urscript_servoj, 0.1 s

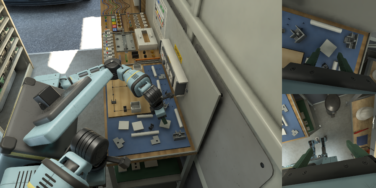R joints 28 130 49 113 -37 102 -130, 331 -278 339, 0 0 -100, 0 -100 0, 110. L joints 128 26 -88 86 76 -85 63, 643 125 87, 35 2 -94, 5 -100 0, 57. Torso joints 298. Base. Camera 417 -559 1009, 10 69 -72, 99 -13 1
servoj([0.4843, 2.2686, 0.8519, 1.9792, -0.6391, 1.7800, -2.2715]) # right
rq_move(0) # right
servoj([2.2400, 0.4590, -1.5351, 1.5060, 1.3191, -1.4841, 1.1068]) # left
rq_move(123) # left
set_torso([0.298])
set_base([0.000, 0.000, 0.0000])

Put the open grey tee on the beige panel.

servoj([0.4847, 2.2671, 0.8516, 1.9795, -0.6390, 1.7800, -2.2717]) # right
servoj([2.2324, 0.2793, -1.5237, 1.2601, 1.3225, -1.4843, 1.0382]) # left
